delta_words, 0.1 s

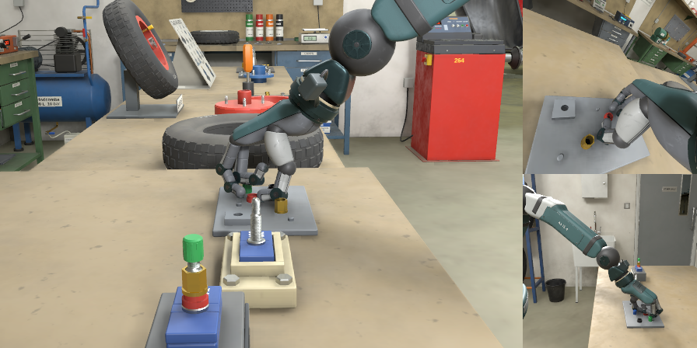R -15 235 718, -14 97 -20, -82 0 58, 10, tips 17 29 106, 18 64 108, 6 44 74. Camera 240, 0 26 96, 100 1 0

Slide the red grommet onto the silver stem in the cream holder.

R right 0 tipaway 0 close 4t500503500i500495500m500500500
